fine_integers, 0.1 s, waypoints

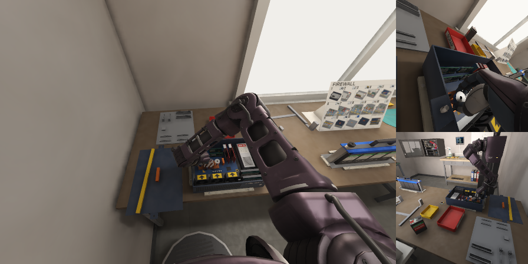R 457 -98 57, 0 0 -100, 51 -86 0, 17, tips 12 24 105, 21 52 105, 5 55 105, -9 36 47, -18 35 43. Base. Head -12 48. Camera 129 -17 656, 65 -14 -74, -21 -98 0
45666,-9814,5705,-30297,-8242,-71,1670,1169,2412,10455,2057,5223,10488,512,5460,10500,-860,3611,4678,-1827,3494,4291,0,0,0,-2105,8366

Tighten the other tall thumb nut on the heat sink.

45605,-9873,5709,-30298,-8233,-73,344,1278,2709,10356,2006,5131,10438,518,5361,10450,-808,3485,4792,-1793,3494,4296,4,-2,-4,-2076,8474
